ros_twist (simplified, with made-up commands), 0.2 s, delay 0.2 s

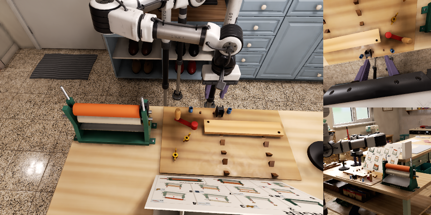R 531 195 151, 1 0 -100, 37 -93 0, 42. Base. Camera 1031 214 707, -55 -25 -80, -38 92 -2

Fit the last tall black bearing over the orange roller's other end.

twist: {linear: {x: -0.034, y: 0.038, z: -0.108}, angular: {x: 0.00, y: 0.00, z: 0.00}}
gripper: {position: 0.042}
cmd_vel: {linear: {x: 0.000, y: 0.000}, angular: {z: 0.00}}
